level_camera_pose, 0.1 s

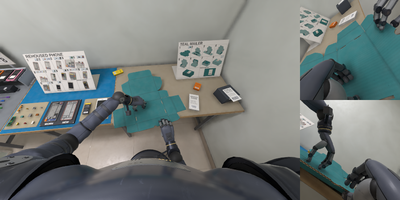R 70 651 238, -20 57 80, -14 -82 55, 12, tips 14 29 125, 21 56 125, 4 56 124, -12 55 121, -28 54 109. L -76 669 355, 0 100 1, -90 0 -43, 37, tips 16 -20 125, 20 -72 126, 4 -73 125, -12 -73 122, -28 -75 109. Base. Head 1 57. Camera 1509, 0 84 54, 100 0 0
R518663309480557580486418555012t500500500i500500500m500500500r500500500l500500500 L481667339500600501410500457037t500500500i500500500m500500500r500500500l500500500 B500500500 E500500

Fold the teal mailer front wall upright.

R516657315482565573484424563023t501498499i500509501m500509501r500509500l499513500 L480671338500600500409500458034t498495500i501496500 E499500
